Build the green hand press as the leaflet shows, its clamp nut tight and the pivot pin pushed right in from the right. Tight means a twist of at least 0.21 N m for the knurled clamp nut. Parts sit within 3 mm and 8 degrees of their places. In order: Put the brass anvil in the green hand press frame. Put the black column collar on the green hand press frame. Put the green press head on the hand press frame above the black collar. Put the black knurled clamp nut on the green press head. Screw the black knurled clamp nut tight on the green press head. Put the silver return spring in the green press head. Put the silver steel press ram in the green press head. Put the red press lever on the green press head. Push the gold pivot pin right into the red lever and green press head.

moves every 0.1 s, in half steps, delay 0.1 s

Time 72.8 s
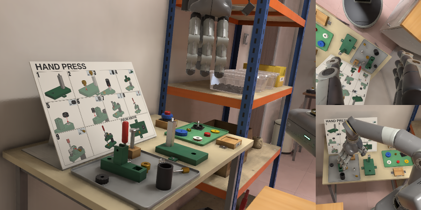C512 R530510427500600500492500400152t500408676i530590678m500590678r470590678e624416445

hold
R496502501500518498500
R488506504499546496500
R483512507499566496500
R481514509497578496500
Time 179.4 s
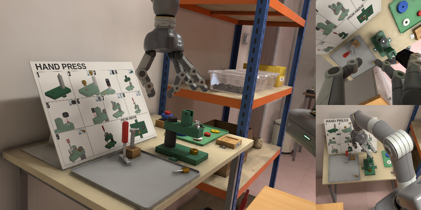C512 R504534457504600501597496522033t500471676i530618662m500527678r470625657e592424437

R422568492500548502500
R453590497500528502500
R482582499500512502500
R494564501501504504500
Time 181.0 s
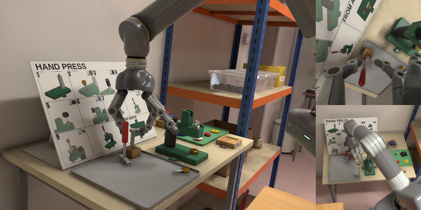C512 R489563456503600500599497490033t500471676i530619662m500527678r470625657e566442428

Rt500512500m500488500
Rt500503499i500505495m500495499r500499501
Rt500502500i500506495m500498500r500500501
Rt500501499m500498499
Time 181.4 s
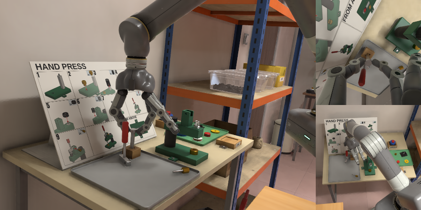C512 R489563456503600500599497490021t500477676i530619662m500520678r470625657e567442428

Rt500506499i500504497m500491498r500497503
Rt500511497i500497502m500484495r500494505
Rt500501500i500501499m500499500r500501499
Rt500504499i500499500m500494498r500500499
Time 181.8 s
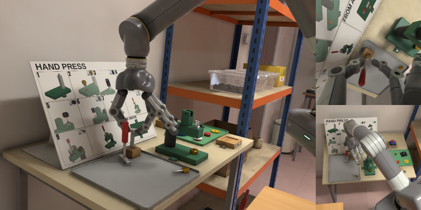C512 R489563456503600500599497490017t500478675i530621660m500518677r470621661e567442428

Rt500508497i500494505m500487495r500496503
Rt500510496m500484493r500492506
R500498500t500511496i500492506m500483493r500492506
R500492500i500492506m500484494r500492506
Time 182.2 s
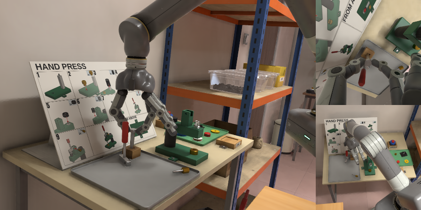C512 R489563456503600500599497490016t500478675i530616664m500518677r470617663e567442428

R500476500i500492505r500492505
R500460500i500492505r500492505
R500456500i500492505r500492505
R500462500i500492505r500492505
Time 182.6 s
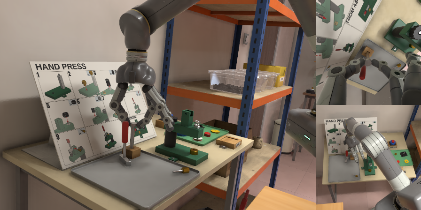C512 R489557455503600500599497490016t500478675i530607670m500518677r470608669e569440428

R500478502i500493504r500492505
R500492500r500492504
hold
R500500500
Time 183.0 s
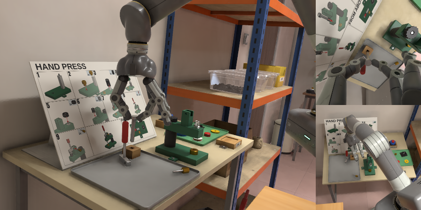C512 R489553456503600500599497490016t500478675i530599675m500518677r470598675e571438428

R502496502500498498500i500498501r500497501
R512474502500490500500
R523448502500480500500
R537420502500470500500
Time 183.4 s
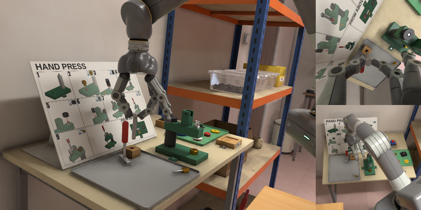C512 R491549456503600500600497496016t500478675i530598675m500518677r470595676e572437429

R545406505500464500500
R554398506500460500500
R564402508500456498500
R579418510500454498500
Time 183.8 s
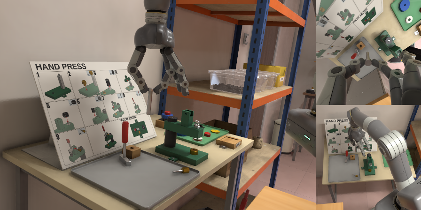C512 R501528457502600501597498524016t500478675i530598676m500518677r470594676e588427434

R593438509500454498500
R607466511502454498500
R613494512502454498500
R601528510499452496500
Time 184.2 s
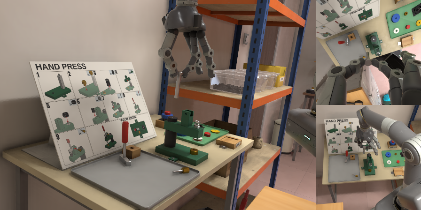C512 R522518460501600502583498556016t500478675i530598676m500518677r470594676e611418443

R579556510499452496500
R543566505502462498500
R516558499502474498500
R504534497500488498500
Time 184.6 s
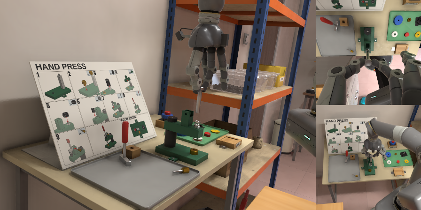C512 R536529462501600503561497579016t500478675i530598676m500518677r470594676e624416450

R500510500
R502498502500500500500
hold
R500500498
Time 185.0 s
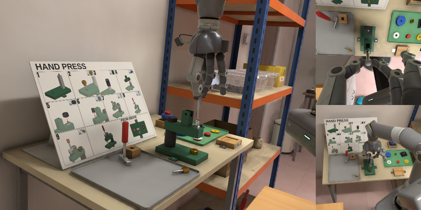C512 R537532462502600503558497581016t500478675i530598676m500518677r470594676e622417449

R500504498
R502510500
R502514500
R502512500
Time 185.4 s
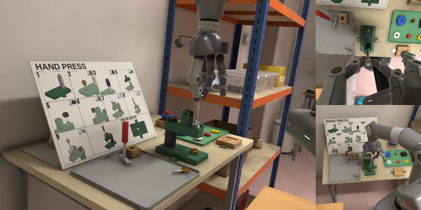C512 R537533461502600503558496581016t500478675i530598676m500518677r470594676e622417448

R500506500
hold
hold
R500512500
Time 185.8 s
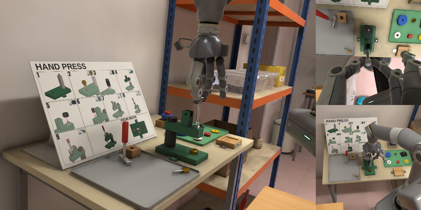C512 R537535461502600503558496581016t500478675i530598676m500518677r470594676e621417448

R500526500
R500526500
R500516500
R502508500
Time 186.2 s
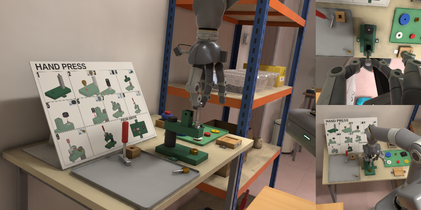C512 R537539461502600503558496581016t500478675i530598676m500518677r470594676e618417447

hold
hold
hold
R500520500
R500540500
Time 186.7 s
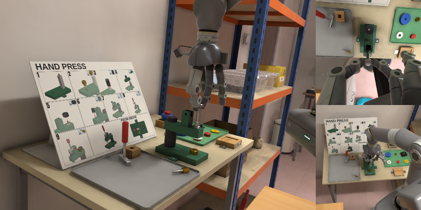C512 R537540461502600503558496581016t500478675i530598676m500518677r470594676e618417447

R498546500
R500540502
R502528502
R500516500t500508498i500499500m500488496
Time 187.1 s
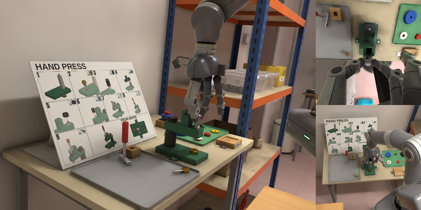C512 R537549461502600503558496581016t500478675i530598676m500518677r470594676e611418444

Rt500503499m500496499
Rt500499500i500501500m500501500
Rt500498500i500501500m500502500
Rt500496500m500503500
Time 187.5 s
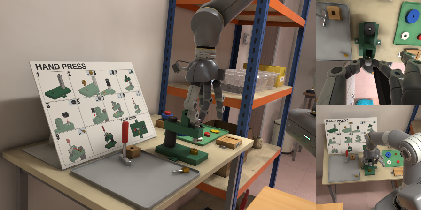C512 R537551461502600503558496581018t500478675i530597676m500519678r470594676e609418443

Rt500496500m500504500
Rt500494500i500513492m500506500r500514493
Rt500496500i500515491r500517491
Rt500497500i500516490m500504500r500521488
